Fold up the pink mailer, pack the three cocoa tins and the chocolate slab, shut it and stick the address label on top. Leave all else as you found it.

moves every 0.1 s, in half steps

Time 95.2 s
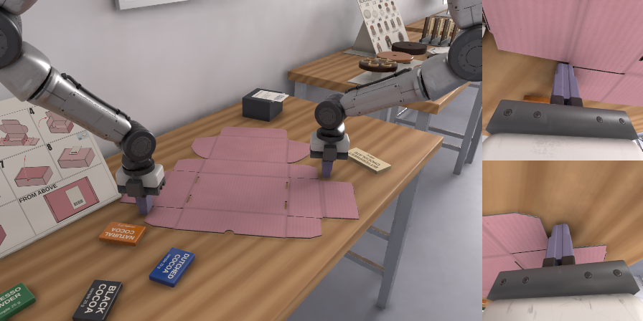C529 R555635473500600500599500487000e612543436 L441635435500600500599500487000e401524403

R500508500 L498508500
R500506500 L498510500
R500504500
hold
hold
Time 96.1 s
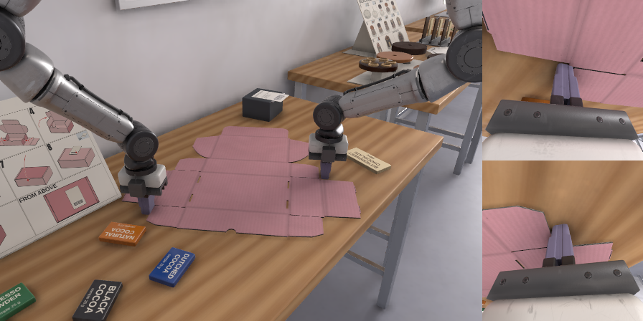C529 R553635472500600500599500487000e611543436 L442635436500600500599500487000e401525404

R500500494 L513500507e505506506
R514500497500502500500 L520500506e508508505
R524500500 L527500508
R530500502500502500500 L533500511500502500500
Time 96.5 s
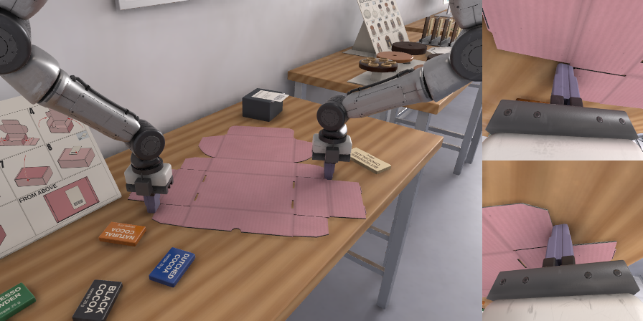C529 R556635471500600500599500486000e613542435 L445635437500600499599500487000e403527405

R534500503 L537500513
R536500501500502500500 L537500511502502498500
R534500501 L537500511502502498500
R534500501500502502500 L537500511500502500500
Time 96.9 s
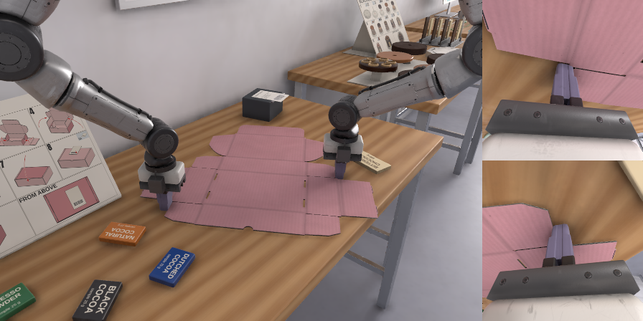C529 R564635472500600500599500484000e617540435 L453635439499600500599501485000e406530407

R534498501 L537500511500502500500
R532500501500502500500 L535500511500502498500
R524500500 L527500508500502498500
R518500499 L521500508
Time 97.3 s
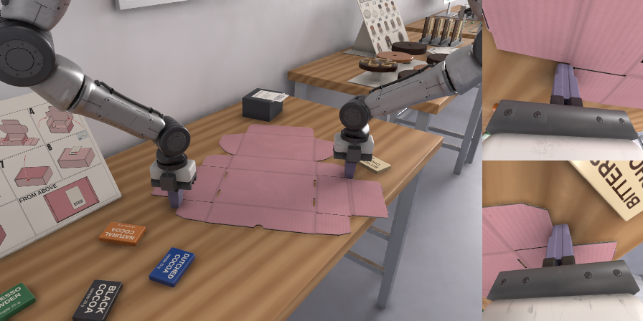C529 R570635472500600500599500483000e622538435 L458635441499600500599501483000e410532408

R512498501e513496507 L516500505
Re507498507 L508498501
R504498504 L498494498
R507498507 L492486497
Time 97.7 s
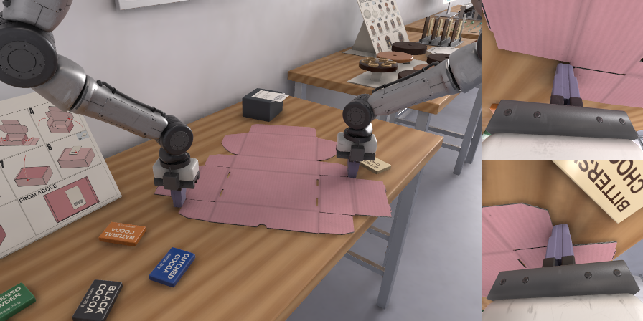C529 R572635472500600500599500483000e624537435 L459634442500600500599500483000e410533408

R509498513 L495470516
R507498515 L501458540
R505500514 L506468569e495500542
R505500512 L513488585
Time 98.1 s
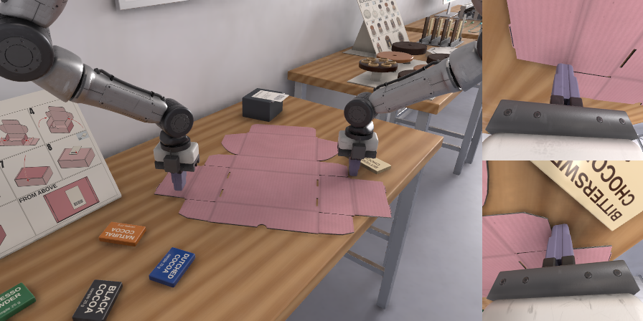C529 R573635475500600500599500483000e625537437 L460628449500600500599500483000e407531412

R503500508 L516500596
L518500596
L516500594
L516500594
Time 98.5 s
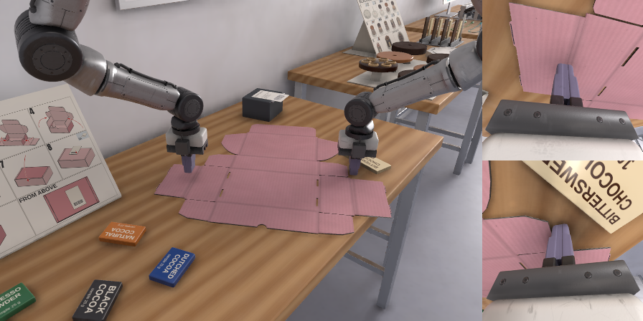C529 R574635476500600500599500483000e625537438 L463628470500600500599500483000e413535425

L518500596
L518502594e534508569
L515516584
L511530565
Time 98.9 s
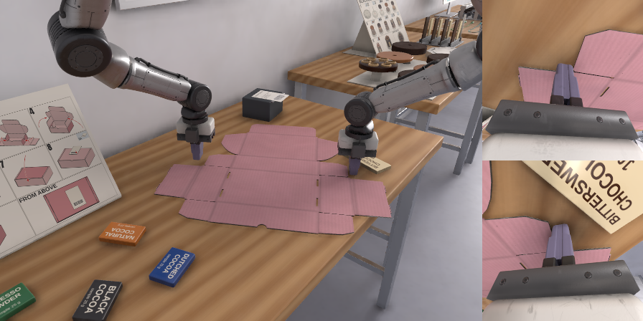C529 R574635476500600500599500483000e625537438 L467630491500600500599500483000e421538439

L507522535
L503508510
L498500502
hold
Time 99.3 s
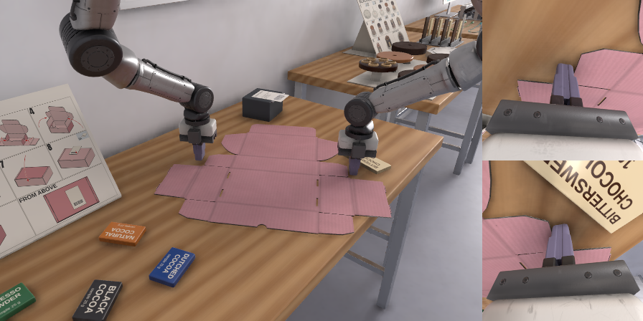C529 R574635476500600500599500483000e625537438 L467632494500600500599500483000e425539443

hold
hold
R506502502500502500500 L502504500
R514504505 L506508502500502500500
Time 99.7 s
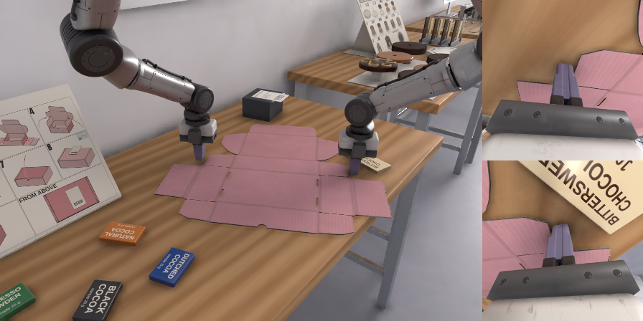C529 R575635476500600500598500482000e625537438 L468633494500600500599500483000e425539443

L510510505
L508510505
L506510504
L506508504
